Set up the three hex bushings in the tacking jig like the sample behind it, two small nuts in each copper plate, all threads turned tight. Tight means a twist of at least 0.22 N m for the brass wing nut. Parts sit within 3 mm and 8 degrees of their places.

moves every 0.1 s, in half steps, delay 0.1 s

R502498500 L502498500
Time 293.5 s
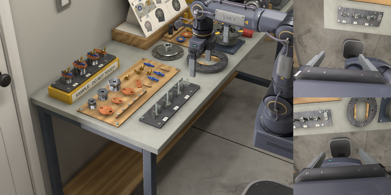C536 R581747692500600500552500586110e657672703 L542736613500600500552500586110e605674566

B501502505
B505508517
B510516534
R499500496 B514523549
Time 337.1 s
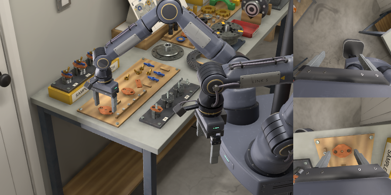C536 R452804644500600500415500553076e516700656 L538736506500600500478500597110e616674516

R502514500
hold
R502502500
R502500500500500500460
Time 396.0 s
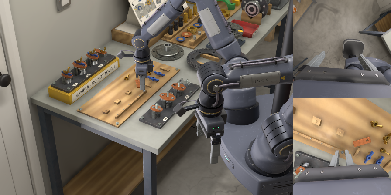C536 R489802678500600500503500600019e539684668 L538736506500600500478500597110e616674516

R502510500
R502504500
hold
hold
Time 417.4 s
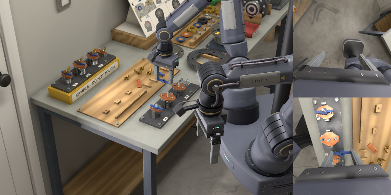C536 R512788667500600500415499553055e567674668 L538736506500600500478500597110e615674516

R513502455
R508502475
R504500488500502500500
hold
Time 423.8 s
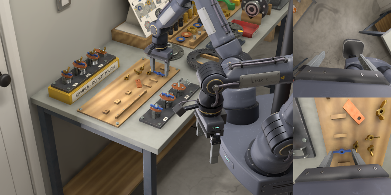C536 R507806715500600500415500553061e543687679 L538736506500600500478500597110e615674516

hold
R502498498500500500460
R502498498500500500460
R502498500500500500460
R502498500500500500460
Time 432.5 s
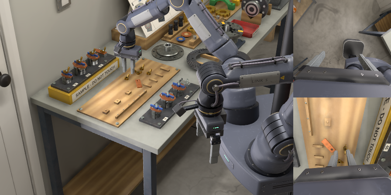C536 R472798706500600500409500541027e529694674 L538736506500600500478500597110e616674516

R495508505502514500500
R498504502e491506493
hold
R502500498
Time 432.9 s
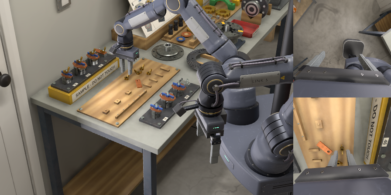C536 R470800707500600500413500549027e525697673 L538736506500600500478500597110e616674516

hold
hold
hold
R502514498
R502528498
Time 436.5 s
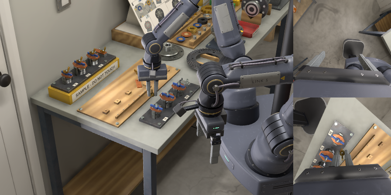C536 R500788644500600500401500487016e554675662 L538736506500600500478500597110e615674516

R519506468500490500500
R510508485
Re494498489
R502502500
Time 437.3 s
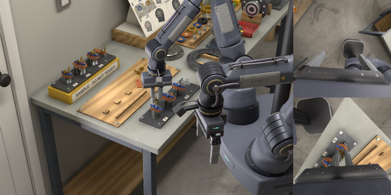C536 R503790637500600500402500481016e553675659 L538736506500600500478500597110e615674516

R502498500
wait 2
R502500500
R502504502
R502508502
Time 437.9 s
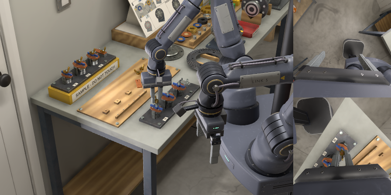C536 R503790637500600500402500480016e553675659 L538736506500600500478500597110e615674516

R502508502
R504508501
R504508501
R502508500
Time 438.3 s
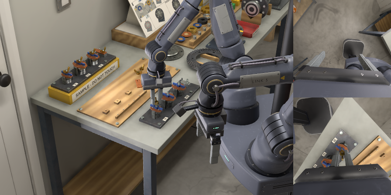C536 R503792637500600500402500480016e551675658 L538736506500600500478500597110e615674516

R502508500
R502508500
R502506500
hold
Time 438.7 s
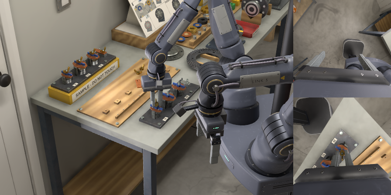C536 R503794638500600500402500480016e550676658 L538736506500600500478500597110e615674516

hold
R502500500500546500500
R502500500500592500500
R502500500500608500500
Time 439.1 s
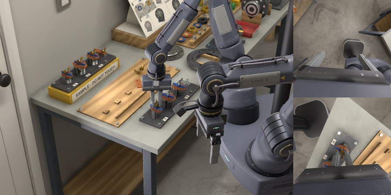C536 R503794638500600500400500503016e550675657 L538736506500600500478500597110e615674516

R502500500500602500524
R502500500500566500500
hold
hold
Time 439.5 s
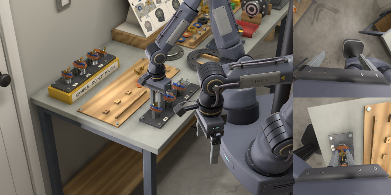C536 R503794637500600500419500558030e550675654 L538736506500600500478500597110e615674516

hold
R502498500500500502500
R506496503
R531490513500492500500
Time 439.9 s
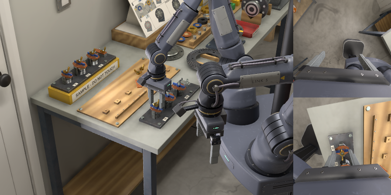C536 R503794637500600500419500558040e550675654 L538736506500600500478500597110e615674516

R554484518500482500500
R559488499500478500500
R543494472500478500500
R511498449500478498500
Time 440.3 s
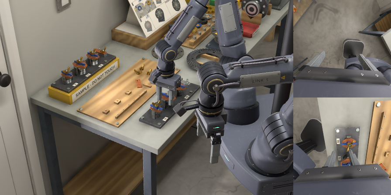C536 R513792638499600500412499548040e558673659 L538736506500600500478500597110e616674516

R482500443500478498500
R459500464498480500500
R452500497498480502500
R464500537500478502500
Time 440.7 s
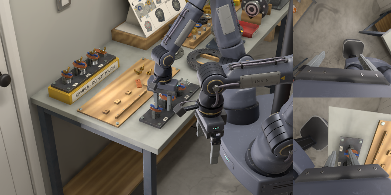C536 R508792629500600500406500533039e553674654 L538736506500600500478500597110e615674516

R485498562500478500500
R515498565500480500500
R539500552500480502500
R552500518500480502500
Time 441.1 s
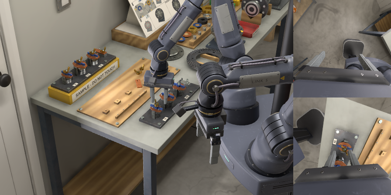C536 R507792641500600500402500518040e554674659 L538736506500600500478500597110e616674516

R549500481500480500500
R527500451502480498500
R499500439502478498500
R470500457500478500500
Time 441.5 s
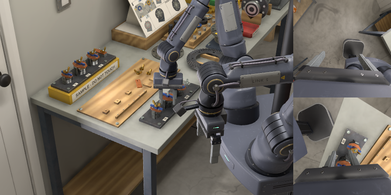C536 R514792636500600501400500502040e559673661 L538736506500600500478500597110e615674516

R452500485498478500500
R454498528498480500500
R467498558500480502500
R498498566500480502500
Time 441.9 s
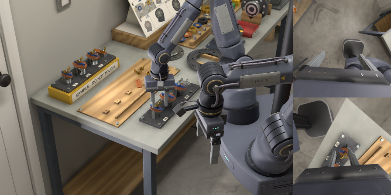C536 R505792636500600500401500486039e552675658 L538736506500600500478500597110e616674516

R526500554500480500500
R545500525500478500500
R552500491500478500500
R540500459500480500500
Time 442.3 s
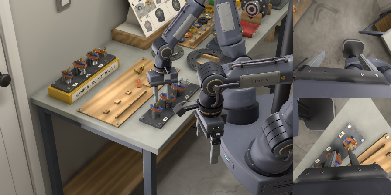C536 R511792644500600500404500470040e557674663 L538736506500600500478500597110e616674516

R515500442500480500500
R483500451500478498500
R455498477500478500500
R447498515500480500500
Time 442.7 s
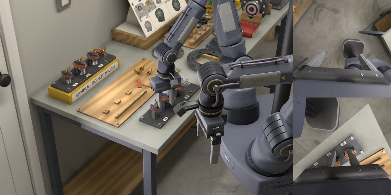C536 R511793635500600500410500456039e556674661 L538736506500600500478500597110e615674516

R453500548500480500500
R479500564500480502500
R510500558500480502500
R540500532500480500500
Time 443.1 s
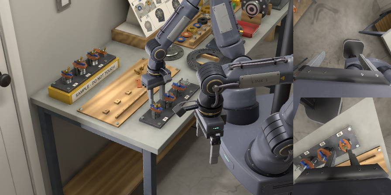C536 R504793644500600500418500442040e552676662 L538736506500600500478500597110e616674516

R554500502500480500500
R549498471500478500500
R530498450500478500500
R493500448500478500500
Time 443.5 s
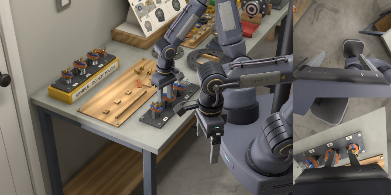C536 R513793642500600500429500430040e559674665 L538736506500600500478500597110e616674516

R462500468500480500500
R441500500500478500500
R442500526500480500480e471510492
R470500514e485504492
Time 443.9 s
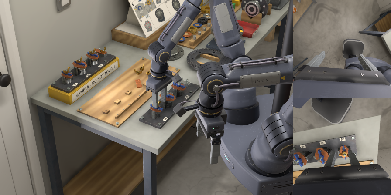C536 R505793638500600500441500419040e552676662 L538736506500600500478500597110e615674516

R504500488
R514500484500500502500
hold
hold
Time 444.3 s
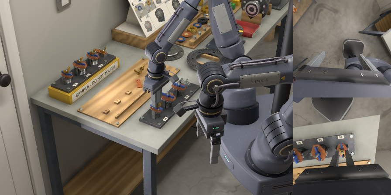C536 R503793637500600500443500418019e550676660 L538736506500600500478500597110e616674516

hold
hold
R502498500
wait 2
R502502500500540500500
R502504500500580500500
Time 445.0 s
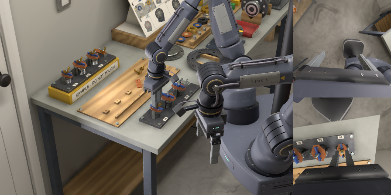C536 R503793637500600500443500418019e550676660 L538736506500600500478500597110e615674516

R502502500500594500500
R502502500500596500497
R502502500500596500496
R502500500500596500509
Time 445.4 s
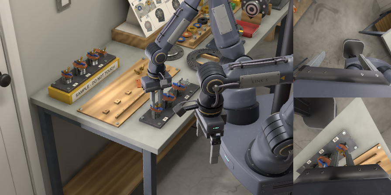C536 R503794637500600500405500469020e550676658 L538736506500600500478500597110e615674516

R502500500500596500500
R502498500500596500500
R502498500500594500500
R502500500500592500500
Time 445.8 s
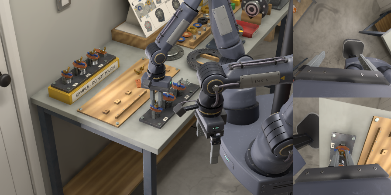C536 R503794637500600500408500539019e550675655 L538736506500600500478500597110e615674516

R502498500500582500500e501496478
R502498500500568500500
R502498500500554502500
R502498500500542502500
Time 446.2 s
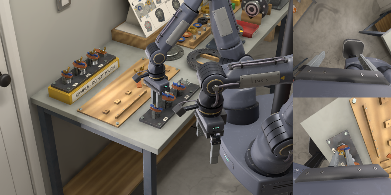C536 R503794637500600500446500584020e550674651 L538736506500600500478500597110e615674516

R502498500500530500500
R502498500500518500500
R502498500500512500500
R502498500500512500500
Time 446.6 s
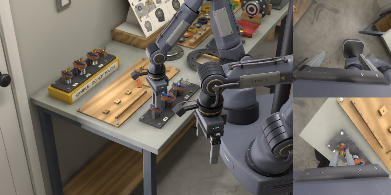C536 R503794637500600500465500594021e551674649 L538736506500600500478500597110e615674516

R502498500500512500500
R502498500500512500500
hold
hold
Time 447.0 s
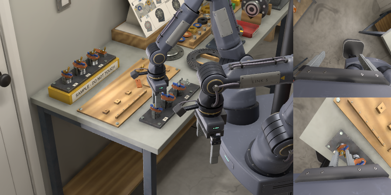C536 R503794637500600500471500596021e551674649 L538736506500600500478500597110e616674516

R502498500500474500507
R502494502500448500500
R501476504500460500500
R501458508500484500500
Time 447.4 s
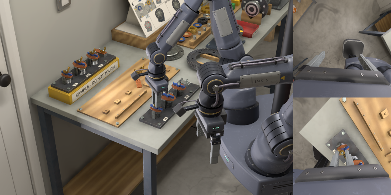C536 R503794637500600500454500589019e551674651 L538736506500600500478500597110e616674516

R500458530500494500500
R495470560500492500494
R491488590500488500500
R490500612500484500500
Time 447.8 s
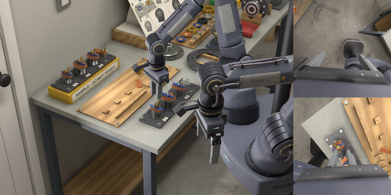C536 R503786644500600500445500583028e558673657 L538736506500600500478500597110e616674516

R491504616500484500500
R491504620500482500500
R491504620502482500500
R491504620502482500500
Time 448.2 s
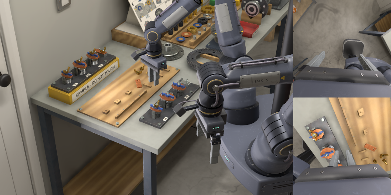C536 R500786668500600499435501576022e557674662 L538736506500600500478500597110e615674516

R489504616500482500500
R489506618500482500500
R489508616502482500500
R491514614502484502500
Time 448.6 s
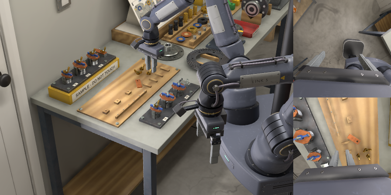C536 R498788694500600499426501567022e550678666 L538736506500600500478500597110e616674516

R492534596502486502500e445540528
R494550572502488500500
R496548540
R500536516
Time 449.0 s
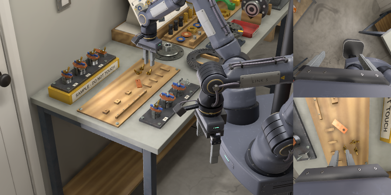C536 R495795715500600500419500559022e539686673 L538736506500600500478500597110e616674516

R504520503
R502508498
hold
hold
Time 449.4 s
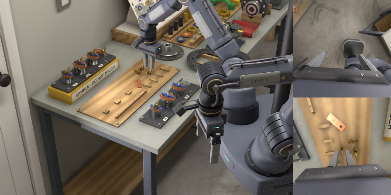C536 R495800717500600500419500558022e535689675 L538736506500600500478500597110e616674516

hold
hold
hold
R504514499500500500504
R504528499
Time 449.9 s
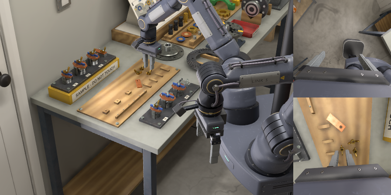C536 R495801717500600500419500558022e535689675 L538736506500600500478500597110e615674516

R502532500
R500526500
R502516500
R502506500
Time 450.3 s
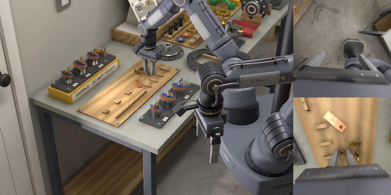C536 R495807717500600500419500558026e532693676 L538736506500600500478500597110e615674516

hold
hold
R502498498500500502474
hold
hold
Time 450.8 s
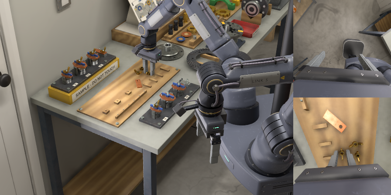C536 R495808717500600500419500558026e532693677 L538736506500600500478500597110e616674516

hold
hold
hold
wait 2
R502478500
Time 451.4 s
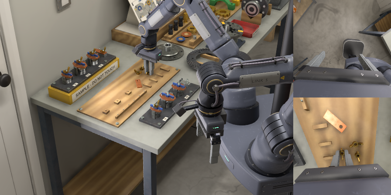C536 R495808717500600500419500558016e532693677 L538736506500600500478500597110e615674516

R503454496500498500500
R506426485500494500500
R513414469500488500500
R521424442500478500500
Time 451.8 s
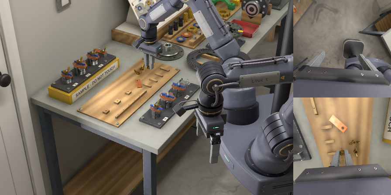C536 R496797715499600500417499556016e537688674 L538736506500600500478500597110e616674516

R528448417500468498500
R535476400498462498500
R536492394498460500500
R536500392500460500500
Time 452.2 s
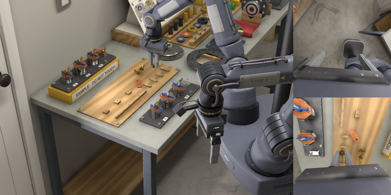C536 R502788697500600500406500534016e552678669 L538736506500600500478500597110e615674516

R536500392500460500500
R536500394498460500500
R535502398498460500500
R532502406500464500500
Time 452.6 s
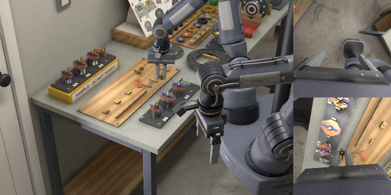C536 R509788673500600500400500504016e564674667 L538736506500600500478500597110e615674516

R528500417500468500500
R521500440498478500500
R514500462498486500500
R507500481500492500500
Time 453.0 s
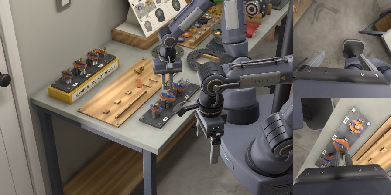C536 R514788658500600500401500483016e568674667 L538736506500600500478500597110e615674516

R503500492500496500500
R502500498
hold
hold
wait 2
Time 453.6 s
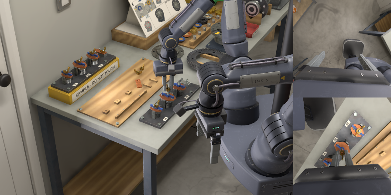C536 R515788656500600500402500480016e568674667 L538736506500600500478500597110e615674516

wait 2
R502502500
R502506500
R502508500
R502508500
R502508500
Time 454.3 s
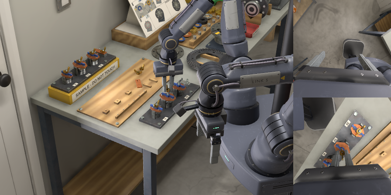C536 R515790656500600500402500480016e567674667 L538736506500600500478500597110e615674516

R502508500
R502510500
R502508500
R502506500
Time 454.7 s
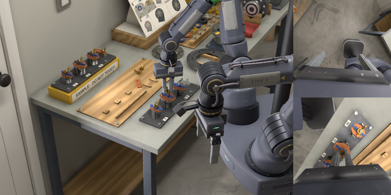C536 R515791656500600500402500480016e565674666 L538736506500600500478500597110e615674516

hold
R502498500
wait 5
R502500498500546500500
R502500498500592500500
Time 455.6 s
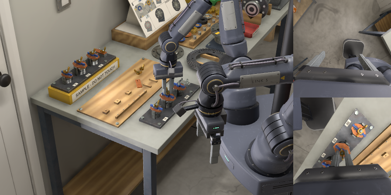C536 R515792656500600500402500480016e564674666 L538736506500600500478500597110e615674516

R502500498500608500500
R502500498500602500524
R502500498500564500500
hold
